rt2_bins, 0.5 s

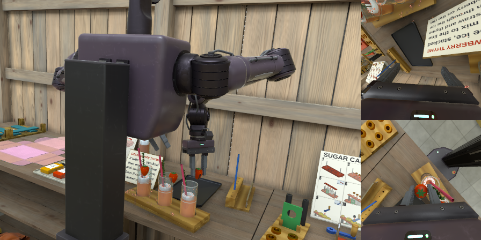R 276 -128 190, -10 -14 -99, -80 60 0, 34. L 466 151 186, 21 -53 -82, 47 79 -39, 110. Base. Camera -614 -506 570, 87 46 -19, 48 -88 7

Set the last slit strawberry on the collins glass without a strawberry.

0 128 128 119 128 128 128 176 128 128 128 128 128 128 0 128 128 128
